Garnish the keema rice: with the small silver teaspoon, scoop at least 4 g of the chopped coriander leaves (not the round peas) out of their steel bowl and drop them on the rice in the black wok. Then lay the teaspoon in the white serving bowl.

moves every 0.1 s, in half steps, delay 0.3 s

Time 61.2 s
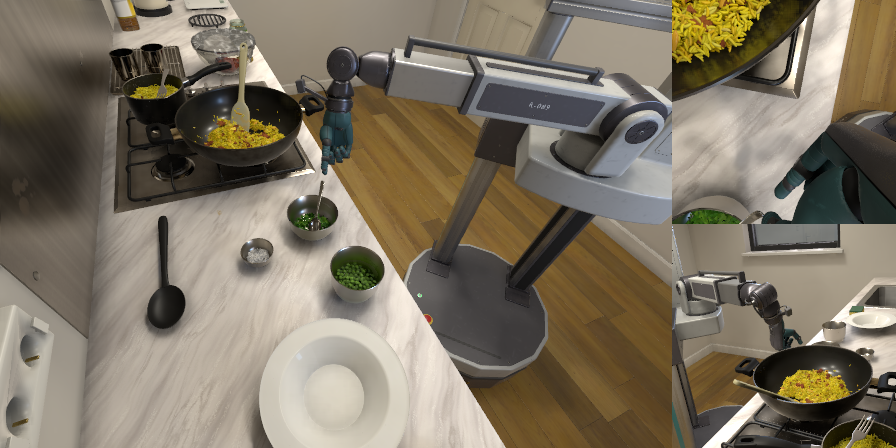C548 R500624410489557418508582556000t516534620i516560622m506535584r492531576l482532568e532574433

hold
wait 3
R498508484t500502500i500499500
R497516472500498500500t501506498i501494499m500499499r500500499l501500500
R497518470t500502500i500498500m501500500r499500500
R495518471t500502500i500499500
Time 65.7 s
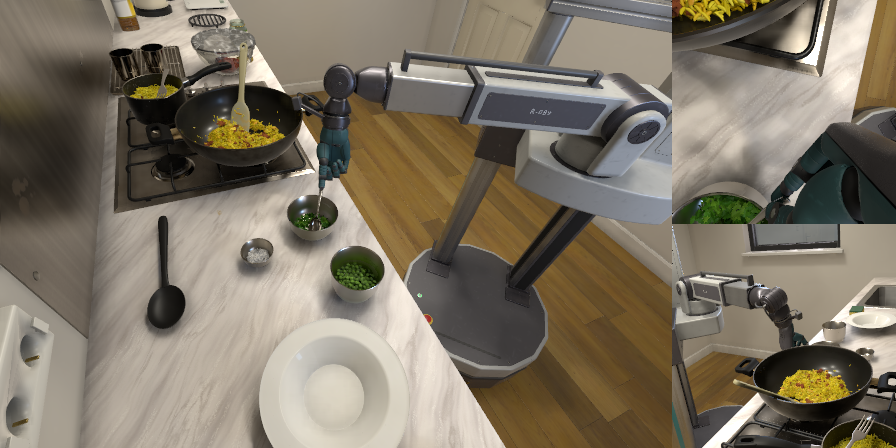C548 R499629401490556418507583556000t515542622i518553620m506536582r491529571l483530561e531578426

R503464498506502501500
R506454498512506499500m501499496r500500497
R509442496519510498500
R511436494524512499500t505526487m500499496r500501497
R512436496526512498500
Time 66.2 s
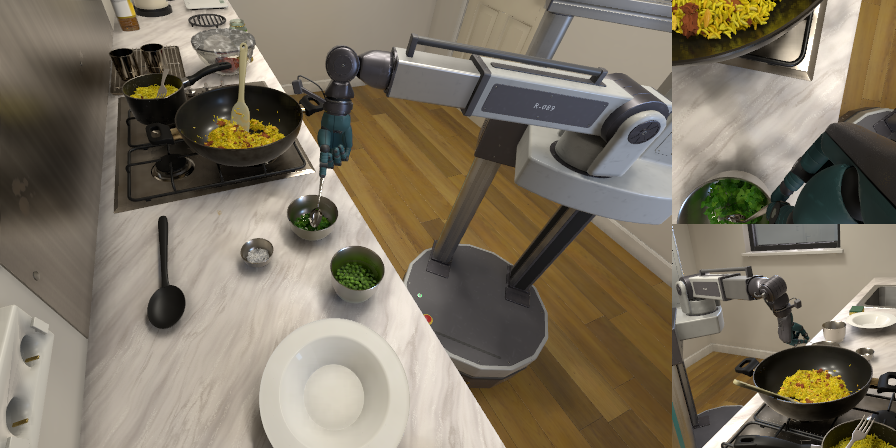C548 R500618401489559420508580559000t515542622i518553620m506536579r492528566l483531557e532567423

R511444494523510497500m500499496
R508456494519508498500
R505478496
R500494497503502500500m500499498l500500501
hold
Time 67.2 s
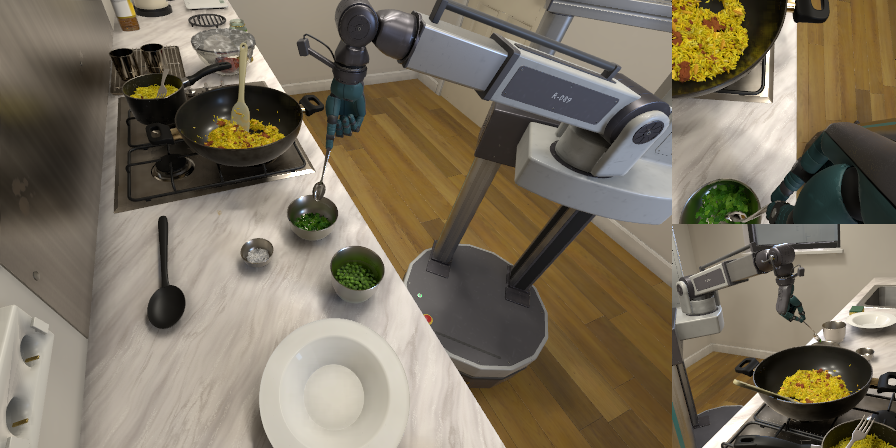C548 R503601401481577439518564575000t515542622i518553620m506534572r492529564l483531556e535551412

R500518493509530483500
R500518493509530483500
R500518493511530482500
R498518491511528484500
R497518492507524487500
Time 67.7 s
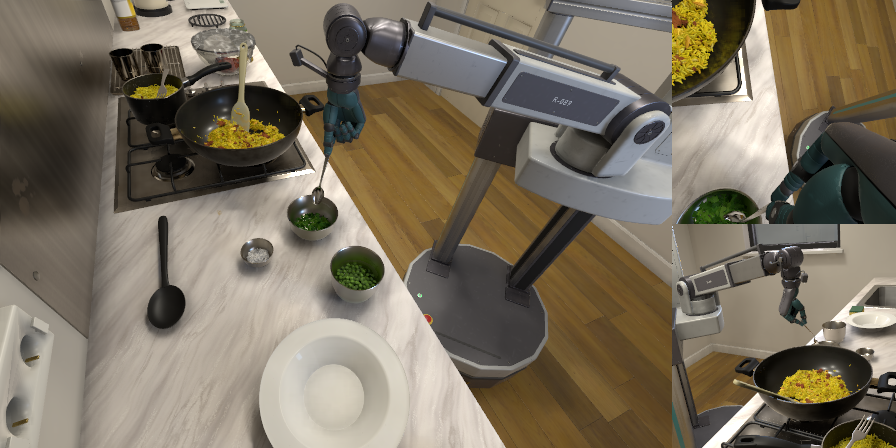C548 R502605400479583448540556573000t515542623i518553620m507533571r492529564l483531556e529553408

R498522494504514492500
R499526496
R500526497
R500524497
R500524493492500503500
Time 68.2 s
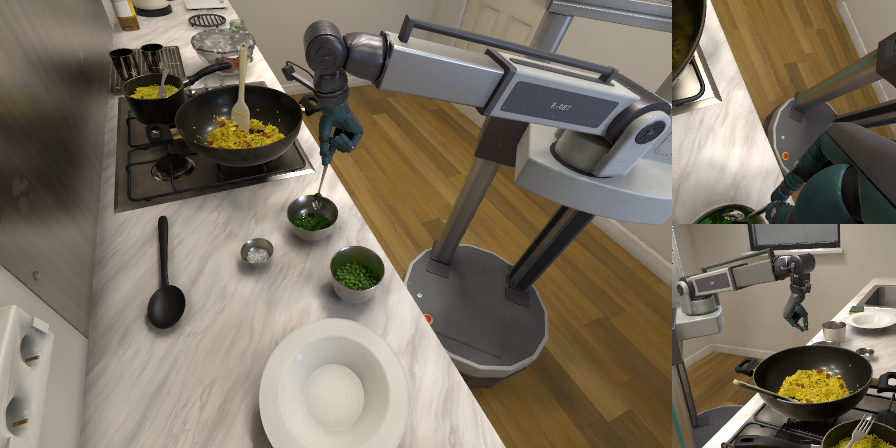C548 R502611400480589459562544565000t515542623i518553620m507533571r492529564l483531556e522558403

R496522485488500507500
R495516481483500511500
R493514475480500510500
R492510476483500508500
R492508476486500505500
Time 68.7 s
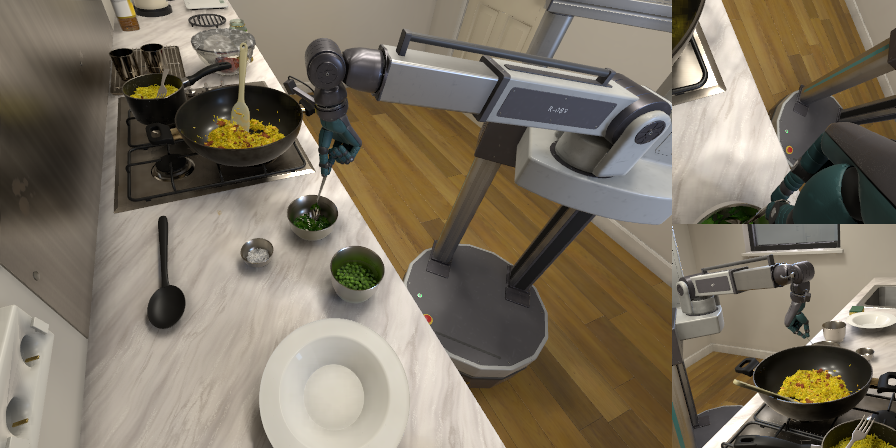C548 R501618398477586454561550562000t515542623i518553620m507533571r492529564l483531556e524564405

R491506474489500506500
R492504476491500504500
R495504484485500507500
R497504492478500511500
R501506504475500514500t507526487
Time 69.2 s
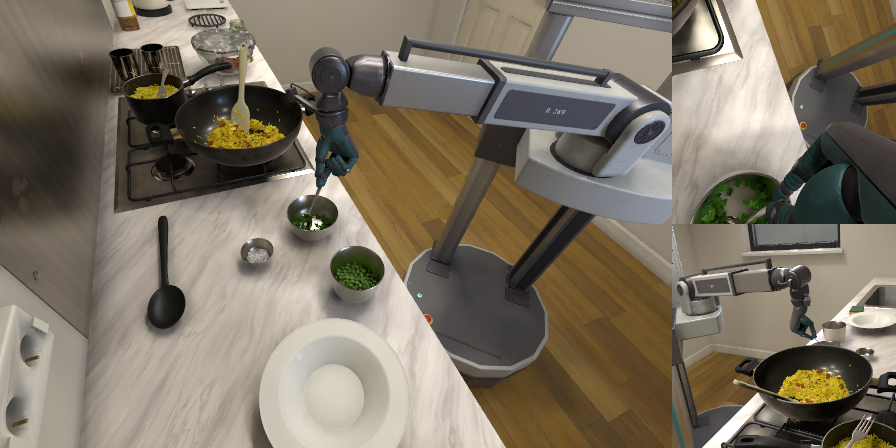C548 R499620392472577443558561554000t515542623i518553620m507533571r492529564l483531556e525567406

R506510511474498512500
R507514512476498511500
R507514510478500511500
R507516510480502510500
R507516510480500510500
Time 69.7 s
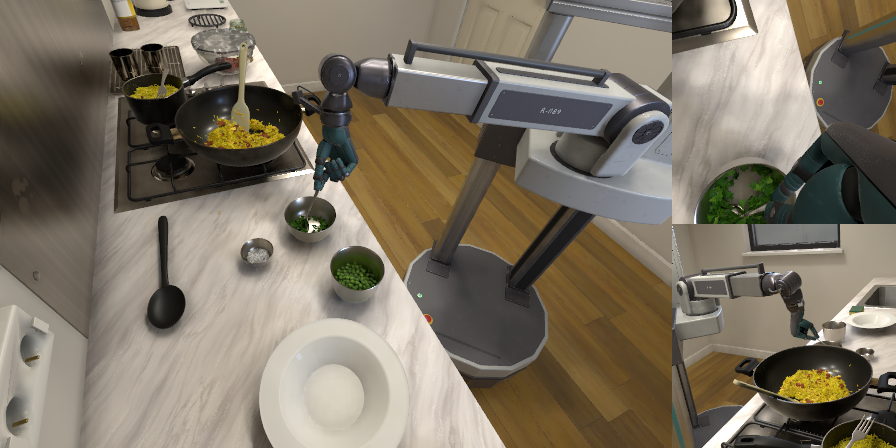C548 R498622391465560428550577539000t517542623i518553620m507533571r492529564l483531556e531573417

R506516511480500510500
R506516511480500510500
R504516509482500509500
R505516506482500509500
R505518506480500510500
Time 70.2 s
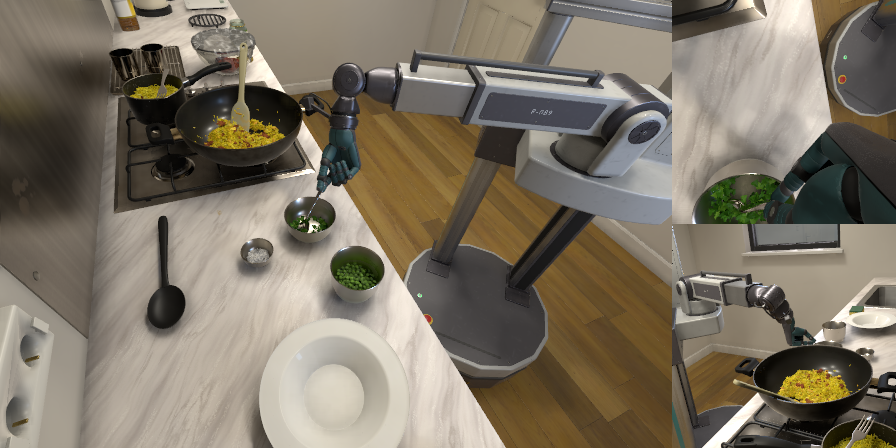C548 R500625393460542419543587524000t517542623i518553620m507533571r492529564l483531556e536579425

R505520506480500510500
R504520505480500510500
R502520503480500510500
R504518505480500510500
R505516506480500510500
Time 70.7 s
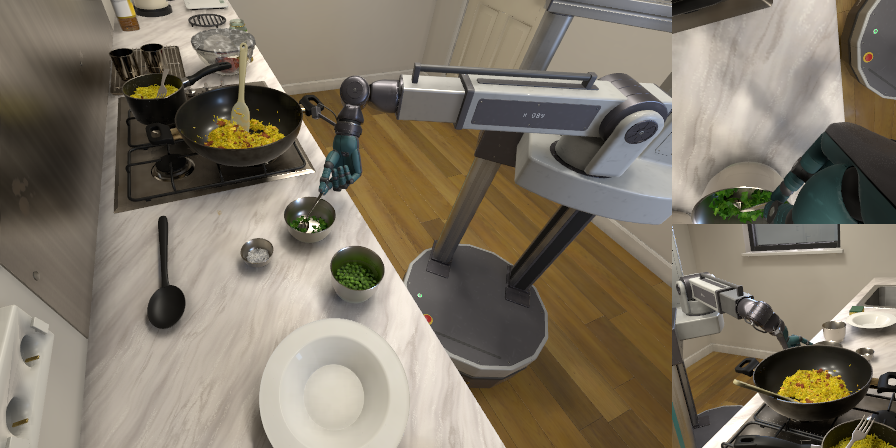C548 R501629396457523413535594507000t517542623i518553620m507533571r492529564l483531556e541590434

R507512510482500509500
R510506513483500508500t504526486i503480491
R510498513485500507500
R511492514489500506500
R511488517492500503500
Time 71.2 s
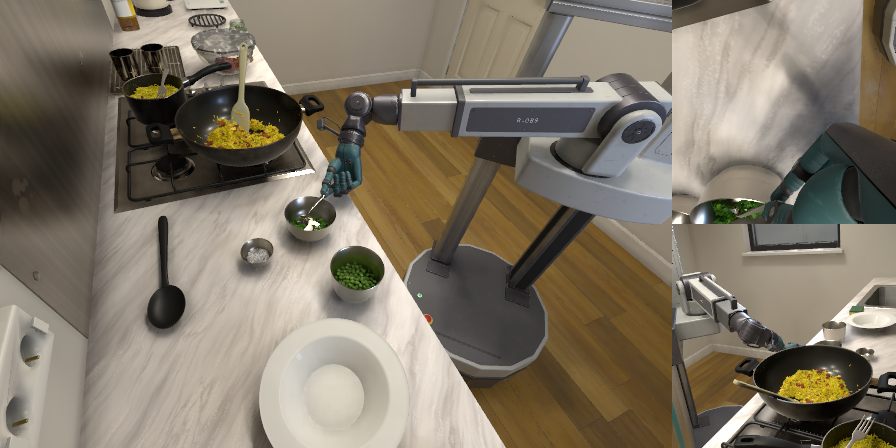C548 R502633398456501410526596489000t517542623i518553620m507533571r492529564l483531556e545601441

R509482516492498503500
R508474511488498507500
R506472505483500508500
R503482500
R502494499497500502500
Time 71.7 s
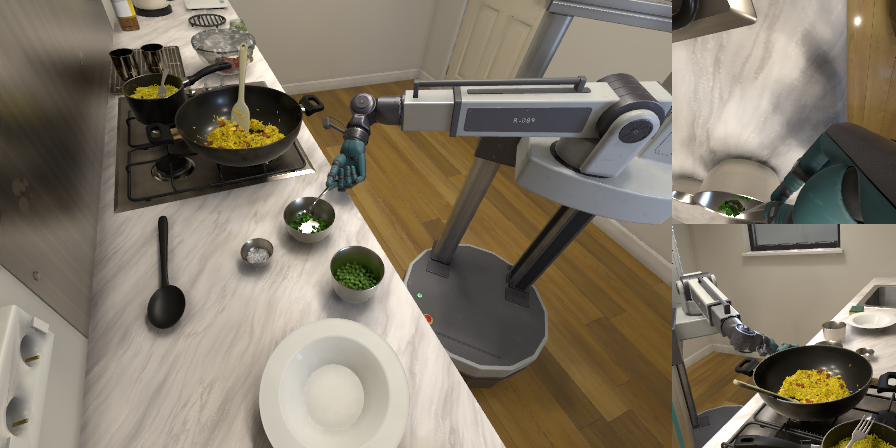C548 R505630403456490411521595479000t517542623i518553620m507533571r492529564l483531556e548604447

hold
hold
hold
hold
hold
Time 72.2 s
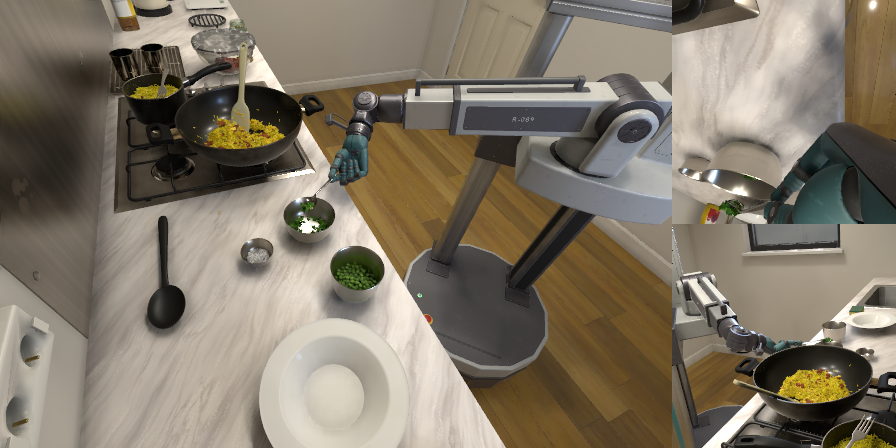C548 R506626404457481412517594471000t517542623i518553620m507533571r492529564l483531556e550604449

hold
R498474501501500504500
R496448505501500512500
R496430511502500516500
R494420515502502516500
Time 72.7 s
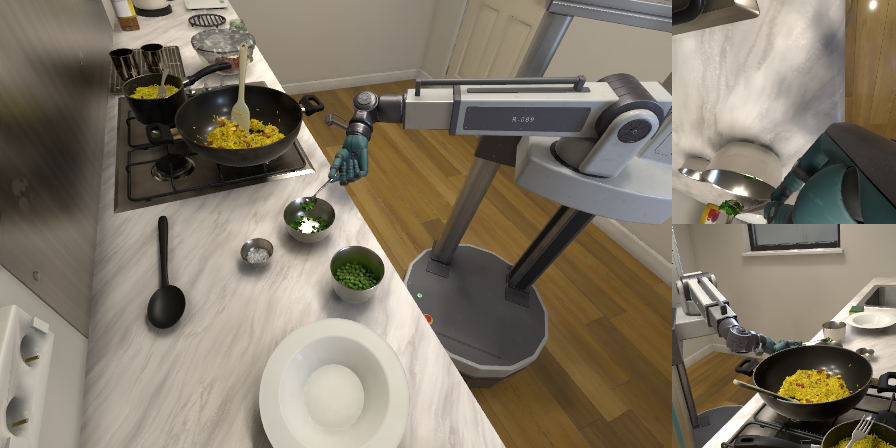C548 R506626404457481412517594471000t517542623i518553620m507533571r492529564l483531556e550604449

R490416520504502515500
R483418528504504512500
R470424540505506506500
R457430553506508501500
R449436562508510497500
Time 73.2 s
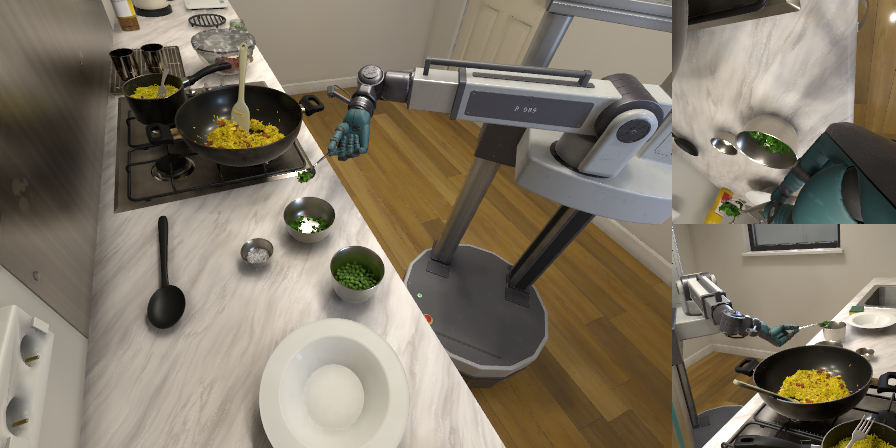C548 R503605409459478412504597475000t517542623i518553620m507533571r492529564l483531556e550586453

R447446566508512494500
R444464568508512494500
R442482569506510495500
R441494570508510494500
R441500570508510494500
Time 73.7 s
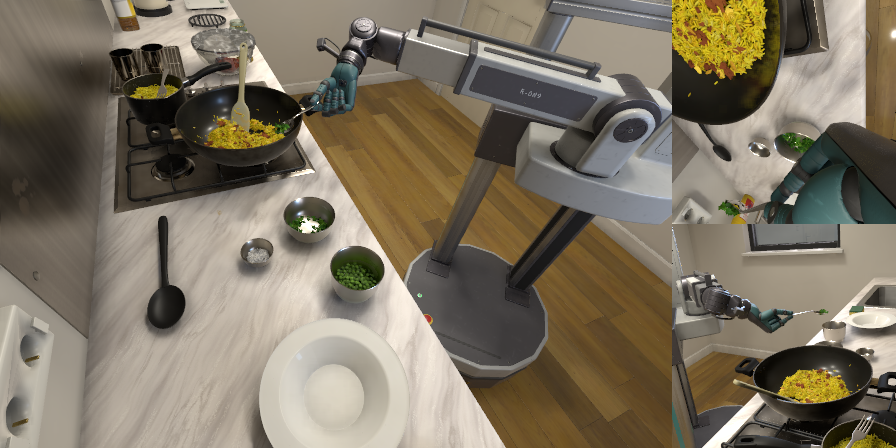C548 R492589424452485414504598481000t517542623i518553620m507533571r492529564l483531556e542571463

R441504570511510494500
R440506566515508493500
R444514555530504493500
R448524544545498493500
R458524527556488505500
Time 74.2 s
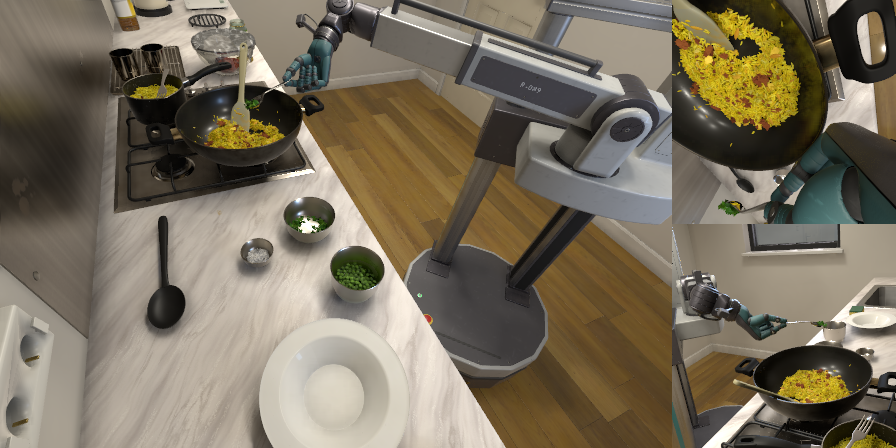C548 R473588446444496418509599490000t517542623i518553620m507533571r492529564l483531556e524564480

R468518511558476516500
R483510501553468527500
R489502496549464535500
R492500493546460538500
R494500492546458538500
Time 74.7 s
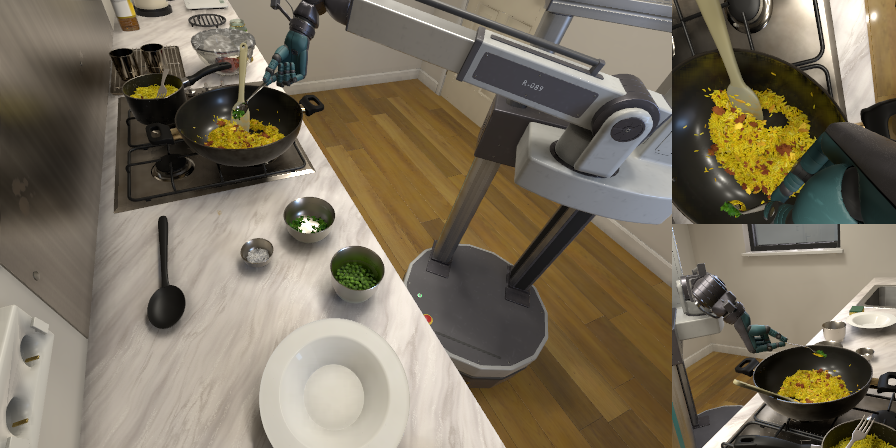C548 R462594455450528418505595530000t517542623i518553620m507533571r492529564l483531556e512558478

R494500492545460539500
R492498493544460537500
R494498492542460536500
R496498491541458537500
R497496490539456538500
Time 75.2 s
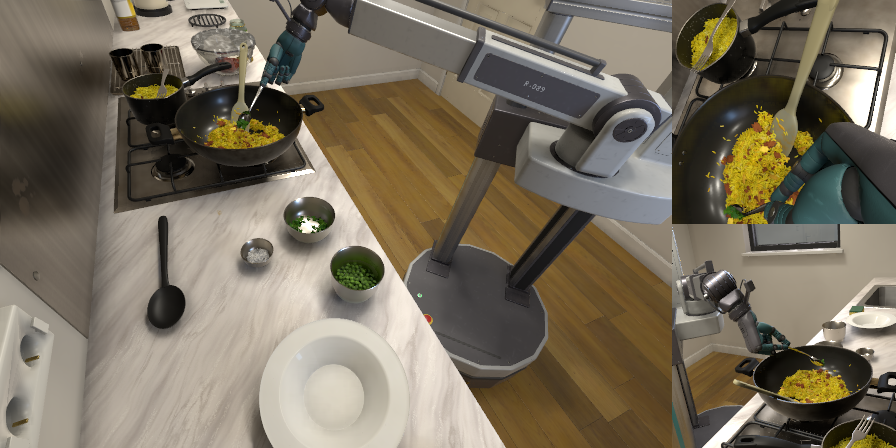C548 R459596455469552421452564561000t517542623i518553620m507533571r492529564l483531556e515558470

R497494490539454538500
R497494490538454536500
R497494490538454536500
R499494488538452536500
R502494489538452536500
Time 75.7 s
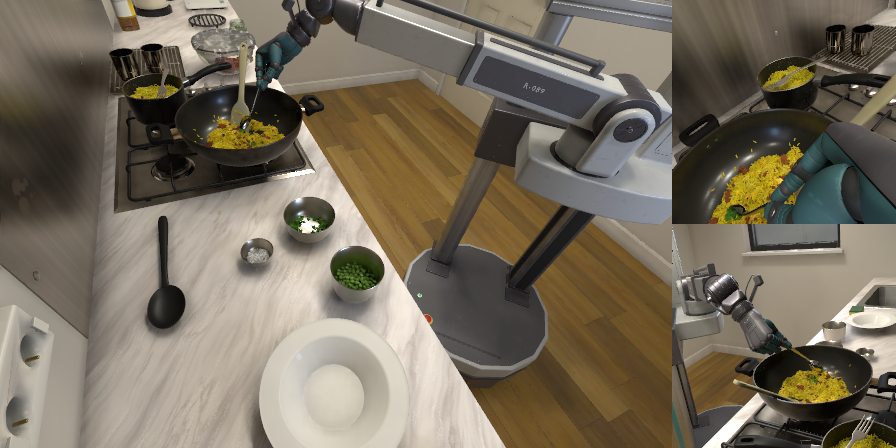C548 R458596454478570432417522550000t517542623i518553620m507533571r492529564l483531556e518561468

R500496490538452536500
R499496488537452535500
R500496490535454533500
R503496490533458533500
R501496492525466526500
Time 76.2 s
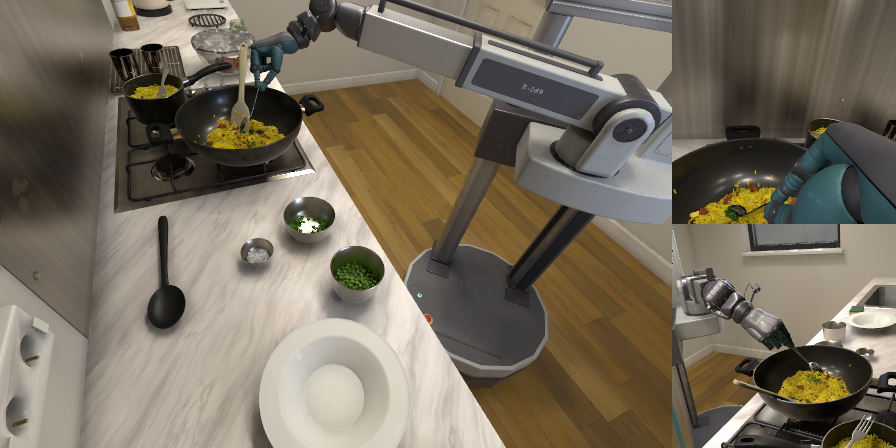C548 R457595452477585453403475503000t517542623i518553620m507533571r492529564l483531556e519565471

R501498494518476517500
R501498494510488510500
hold
R502498496500500500500
hold
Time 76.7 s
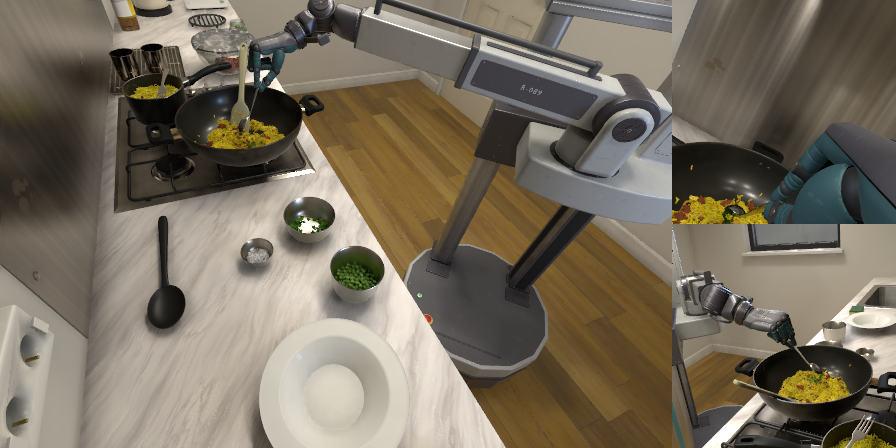C548 R457595451470589465415458467000t517542623i518553620m507533571r492529564l483531556e518566473

hold
hold
Rt503526486
hold
hold
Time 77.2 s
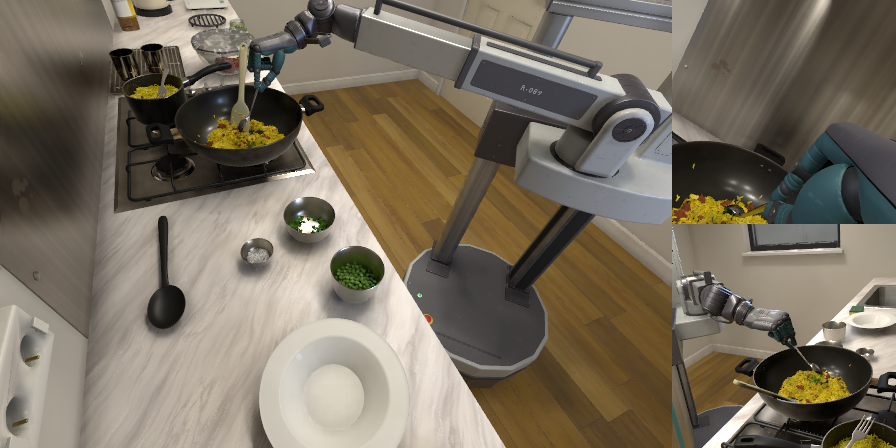C548 R457595451469589466417457465000t517542623i518553620m507533571r492529564l483531556e518566473

hold
hold
hold
hold
R500492497493512490500
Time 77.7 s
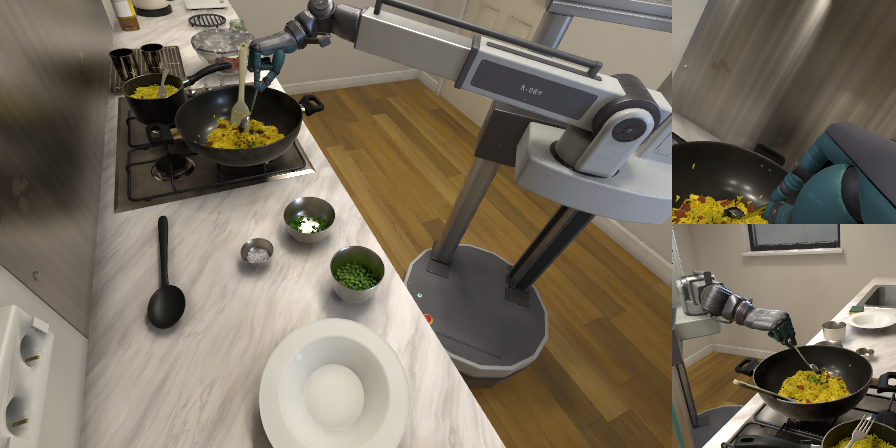C548 R457595451469589466417457465000t516542623i518553620m507533571r492529564l483531556e518566473

R500486497484526479500
R502480496478538471500
R502478496473548465500
R502476496471552462500
R502478496470554460500
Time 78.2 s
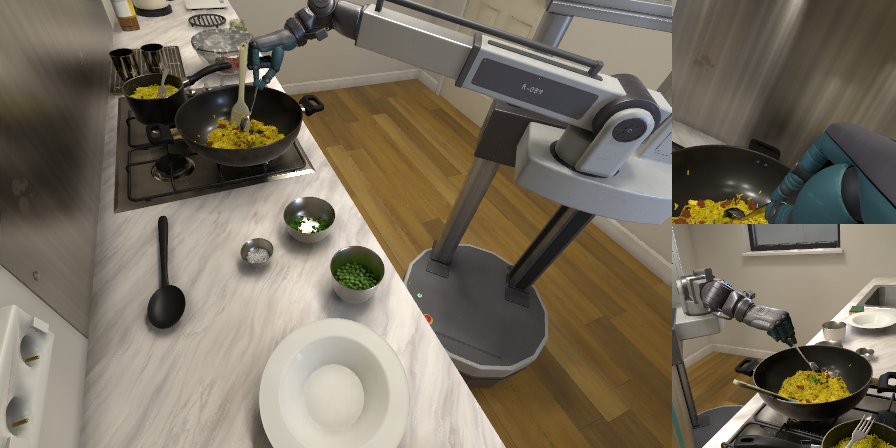C548 R457593451473589463409464480000t516542623i518553620m507533571r492529564l483531556e518564472

R504476495470554460500
R507476490471554462500
R514476482471552462500
R520476477471552459500
R524476472471554459500
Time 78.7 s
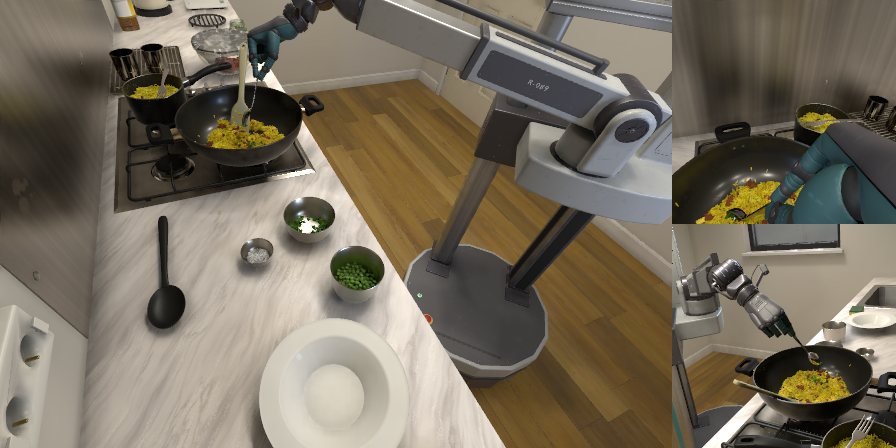C548 R458587450484584448406502533000t516542623i518553620m507533571r492529564l483531556e518553464

R526476468473554458500
R529476463473552458500
R535478453474552459500
R549486435480548460500t505526486i503480491
R560492417485542464500
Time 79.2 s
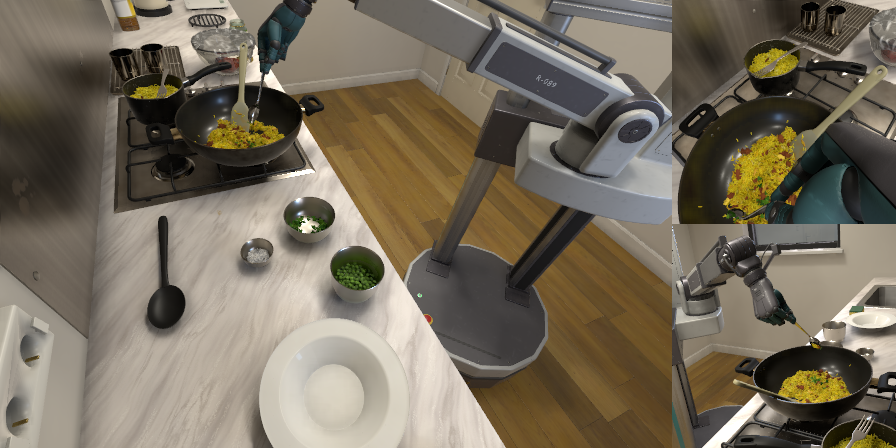C548 R465580442483573433447550568000t516542623i518553620m507533571r492529564l483531556e515538453

R564496409490538467500
R565500407493534468500
R566510412494530469500
R565524417495526474500
R562546433497518477500
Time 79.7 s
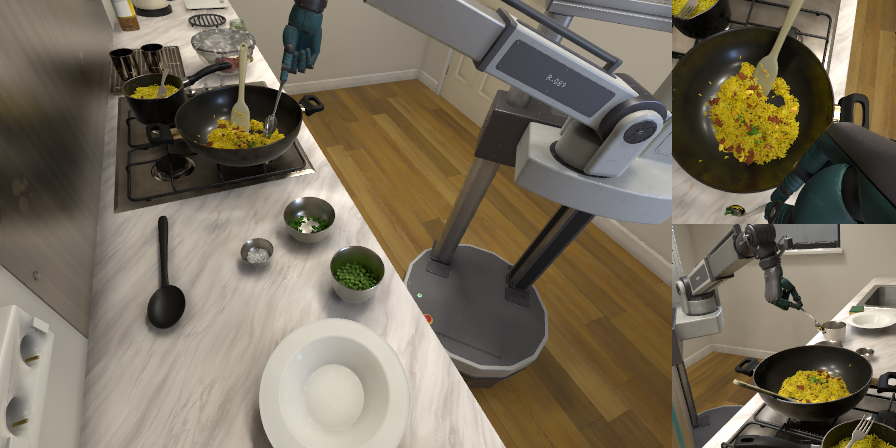C548 R479578424478570432493568573000t516542623i518553620m507533571r492529564l483531556e518533438

R557564446500510480500
R553570454502508483500
R548568461503506485500
R539554468500504487500
R527540477501504492500
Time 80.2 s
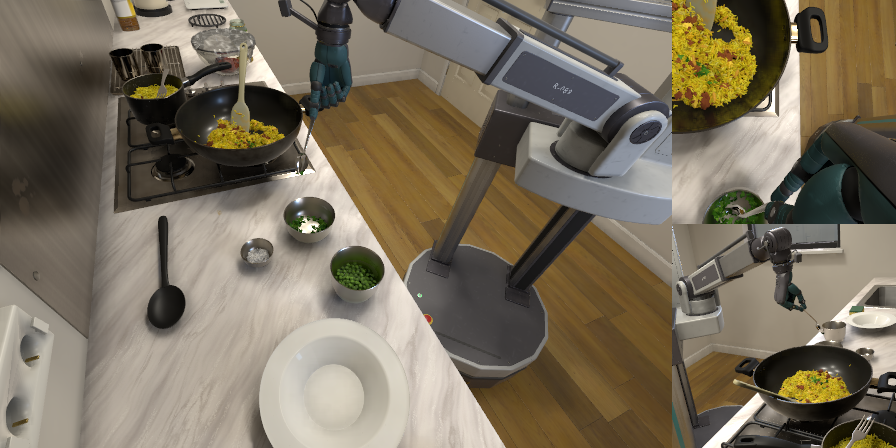C548 R497592405481574436524567570000t516542623i518553620m507533571r492529564l483531556e527543418

R515520486
R505506494500500497500
hold
hold
hold
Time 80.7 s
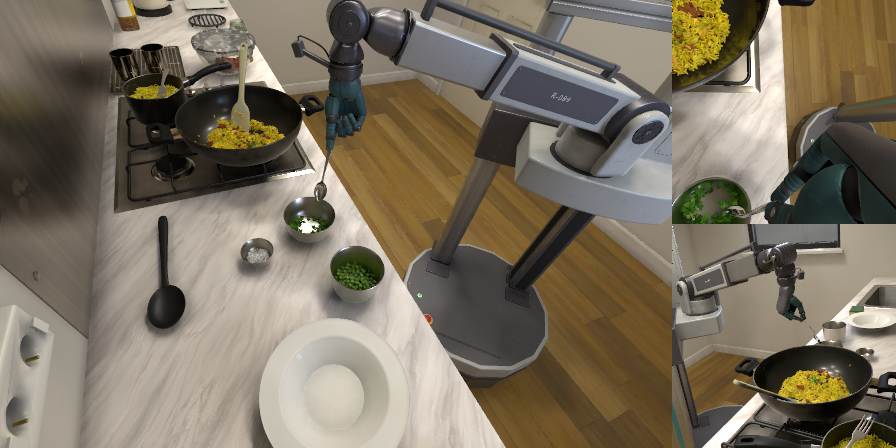C548 R503601400484576437530565570000t516542623i518553620m507533571r492529564l483531556e531550413

hold
hold
hold
hold
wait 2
R503514488508510494500
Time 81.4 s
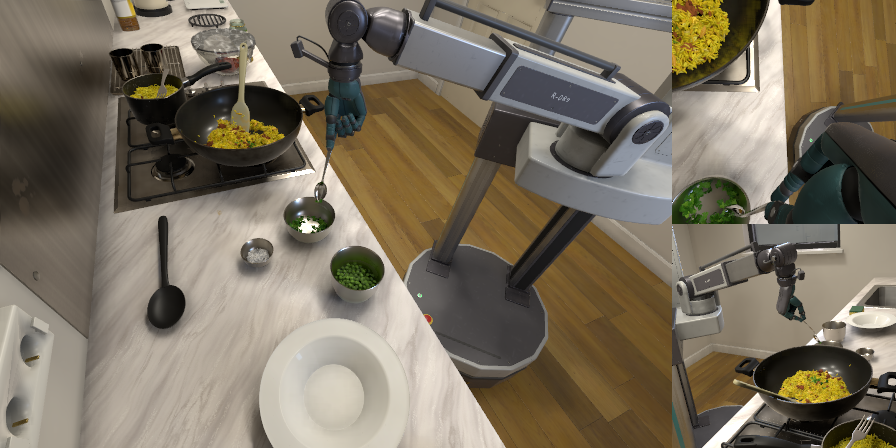C548 R503601400484576437530564570000t516542623i518553620m507533571r492529564l483531556e530550413

R506530475516520488500
R507534472516524485500
R506534475515522486500
R503530485510514493500
R502526493
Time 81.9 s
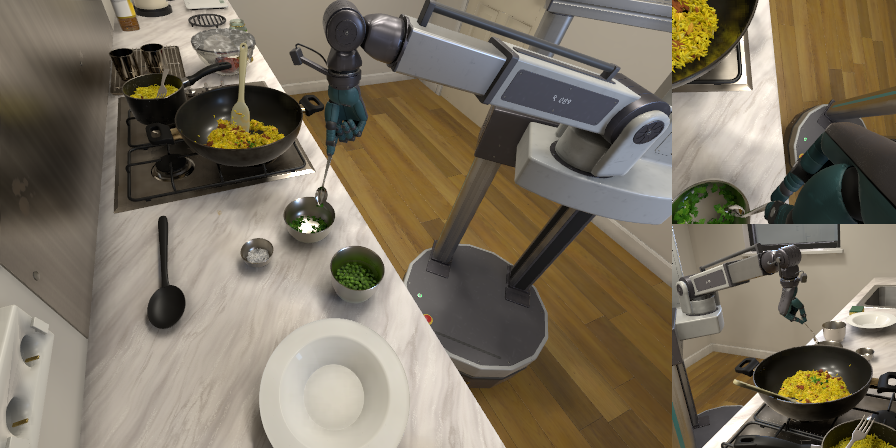C548 R504604398483580443538559571000t516542623i518553620m507533571r492529564l483531556e529553408

R500526497
R500526497
R502524493495496504500
R503522488490490507500
R507518482485484514500
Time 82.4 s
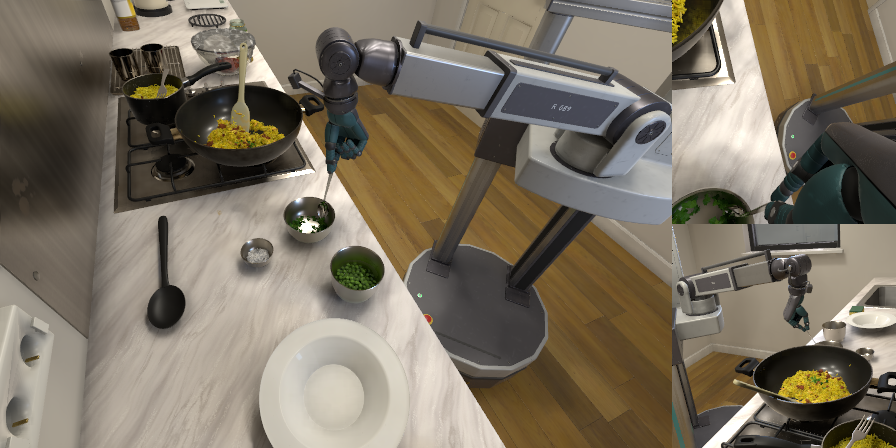C548 R505614395482585450549551570000t516542623i518553620m507533571r492529564l483531556e527561403

R506516478482480519500
R497512480485480517500
R485508481490482513500
R482506483491486514500
R488504484490488513500
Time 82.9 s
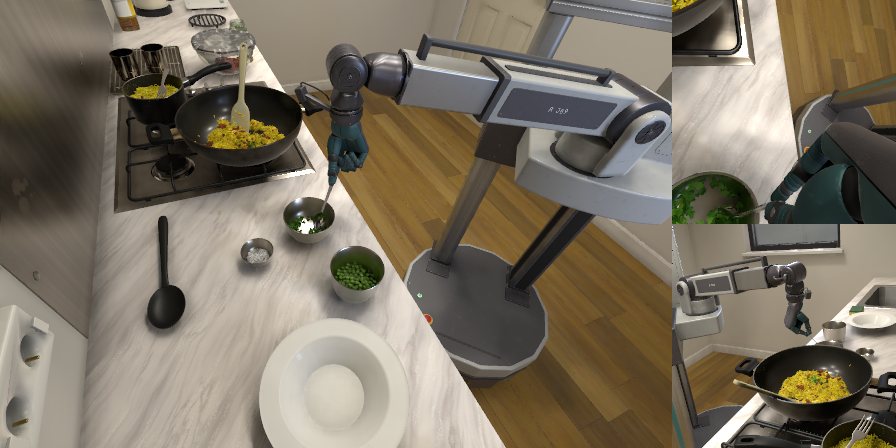C548 R506618392481577440536563569000t516542623i518553620m507533571r492529564l483531556e533565405

R500504490484496509500
R509504496479504506500
R514506505475510504500
R513510510474512502500
R512512509476512501500
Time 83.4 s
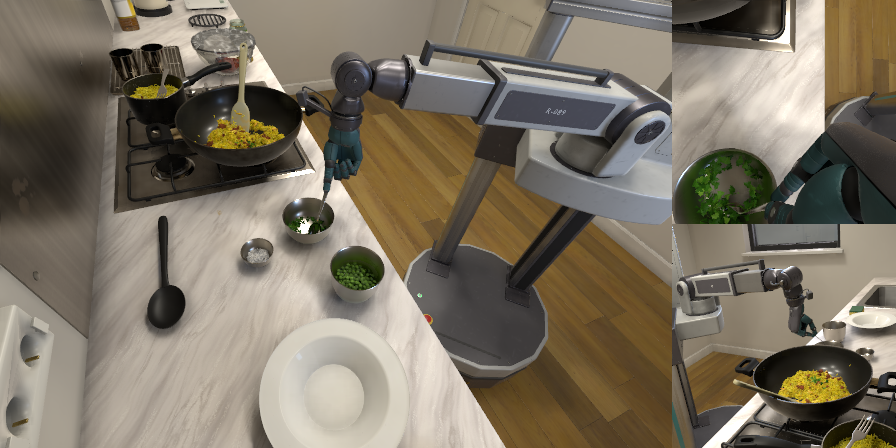C548 R503620388479566428520575563000t516542623i518553620m507533571r492529564l483531556e537569409

R510514510476510501500
R510514510476508501500
R509514508477506503500
R507516510478506501500
R507516510478506501500
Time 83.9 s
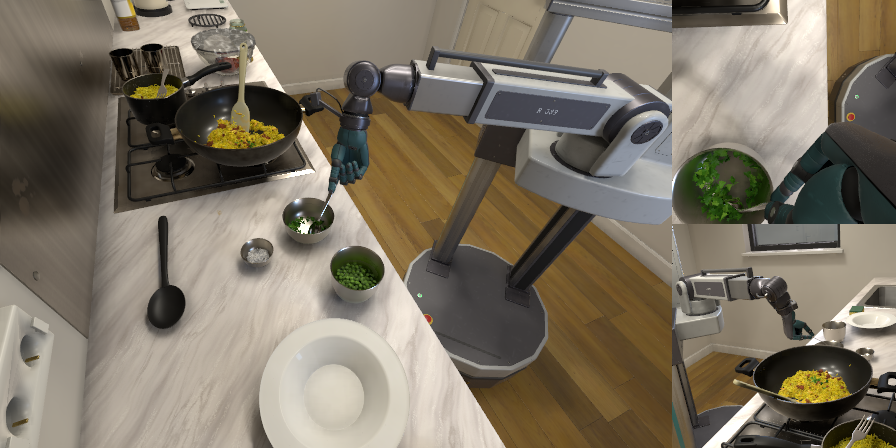C548 R506622390470547417524588541000t516542623i518553620m507533571r492529564l483531556e543577421

R507518510478506504500
R508516507478506504500
R506518505479504506500
R504518505479500509500
R505520506477500510500
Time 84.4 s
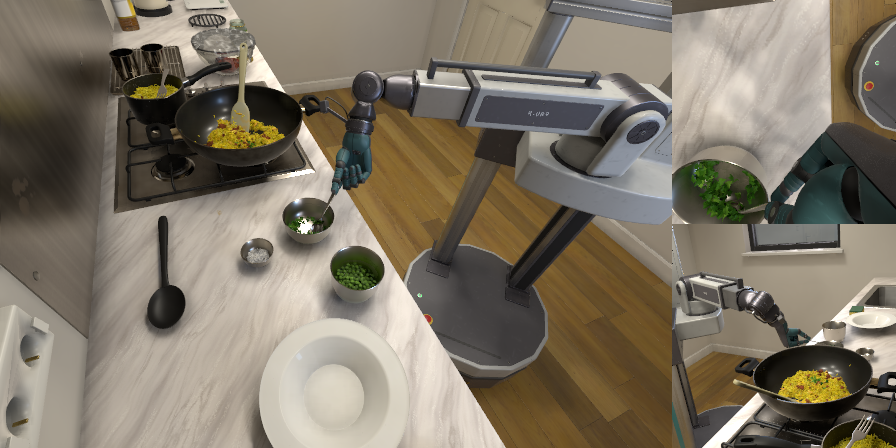C548 R508626393464527411524595519000t516542623i518553620m507533571r492529564l483531556e548586430

R505520506478500511500
R502516509477500513500
R498510511476500511500
R495506514476500511500
R492500516477500513500
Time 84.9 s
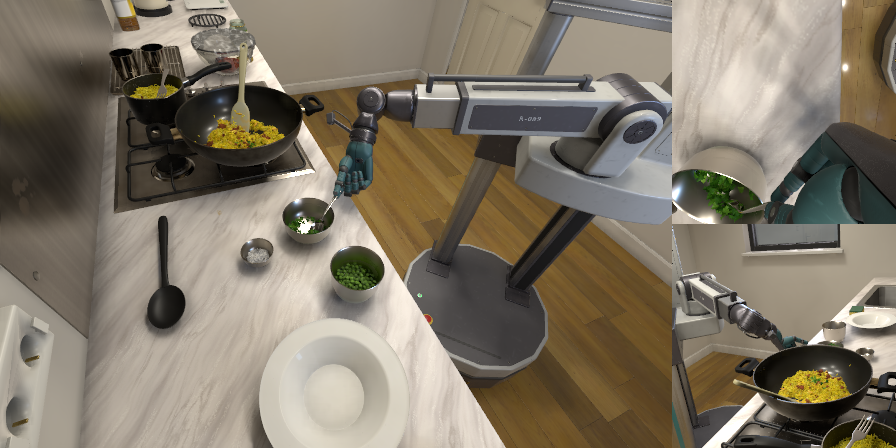C548 R509631395462504408515599498000t516542623i518553620m507533571r492529564l483531556e552599438

R488492517480500510500
R485484517483500508500
R485478514485500507500
R487476513489500506500
R493484508
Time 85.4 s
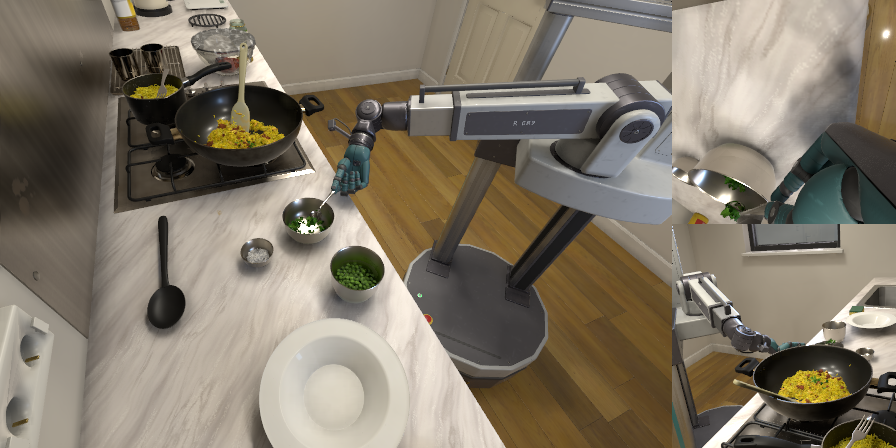C548 R506630400463481409505597477000t516542623i518553620m507533571r492529564l483531556e551607446

R498494501498500501500
hold
hold
hold
R500500497
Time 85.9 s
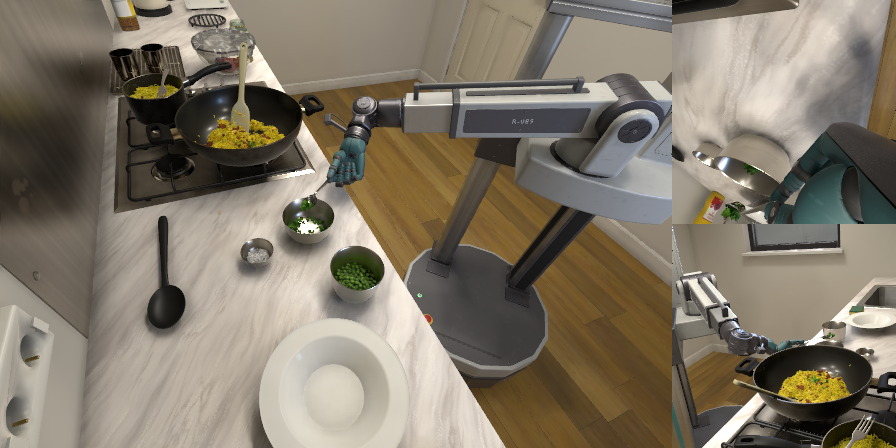C548 R504625402463473411502596471000t516542623i518553620m507533571r492529564l483531556e550607449

R500502497t506527486
hold
hold
hold
hold
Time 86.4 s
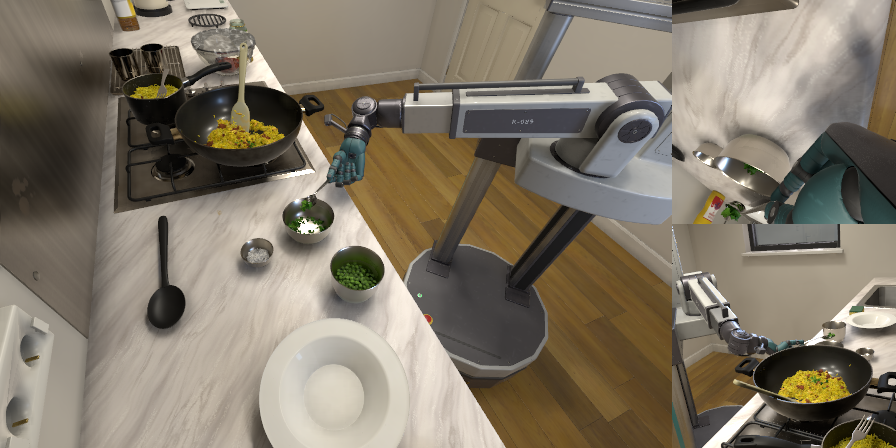C548 R504626402463473411502596471000t517542623i518553620m507533571r492529564l483531556e550607449

hold
hold
R498474501502502499500
R496446505503504498500
R496426508504504499500
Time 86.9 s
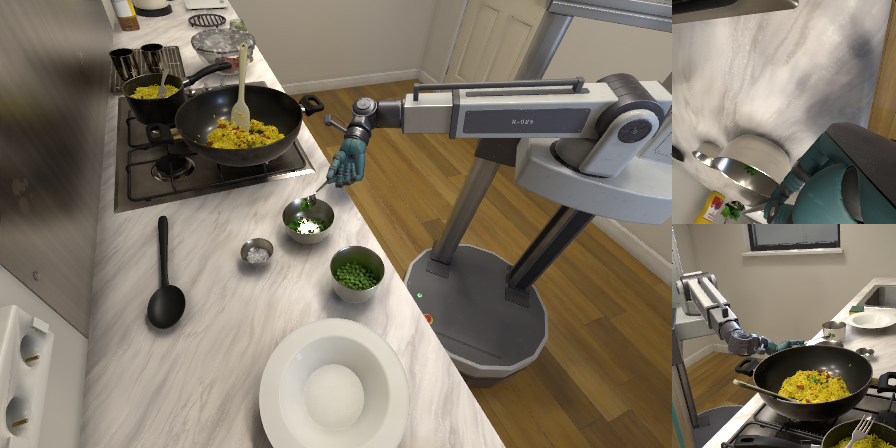C548 R504626402463473411502596471000t517542623i518553620m507533571r492529564l483531556e550607449

R494416512504506499500
R489414521505508496500
R479416531505508496500
R466422544508510497500
R454428555508510497500
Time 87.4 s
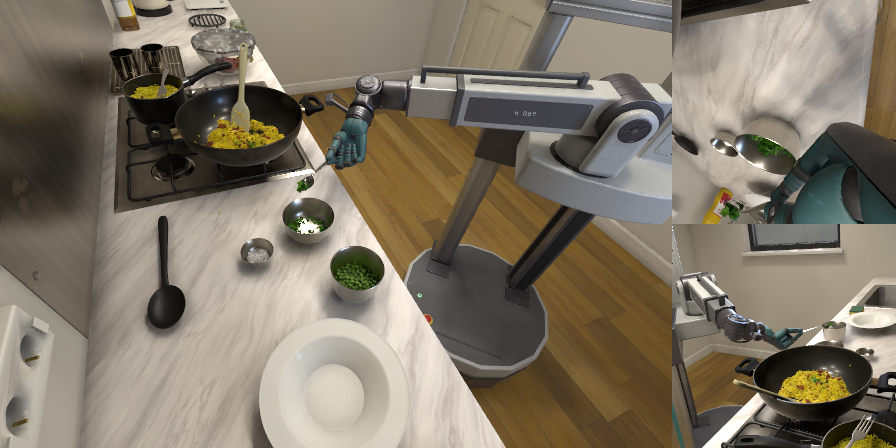C548 R503611405460477411503596474000t517542623i518553620m507533571r492529564l483531556e550593449

R449438564506510495500
R445450570508512494500
R442470569508512494500
R441488570506510495500
R439498572508508497500
